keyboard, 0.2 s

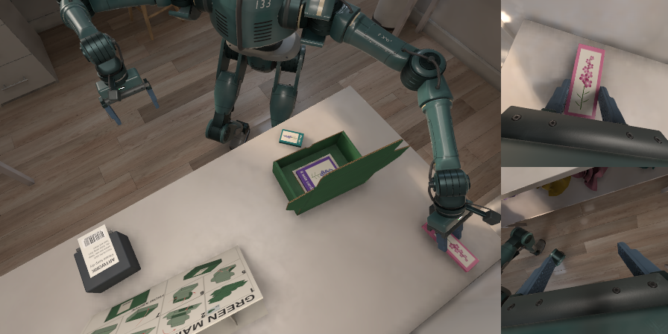R -352 689 503, 8 98 -16, -87 0 -49, 108. L 527 802 145, 34 80 -49, -82 -1 -57, 48. Base. Camera 836, -2 91 42, 100 2 0

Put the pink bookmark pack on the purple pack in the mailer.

L> a6 r21 w26 e5 x10
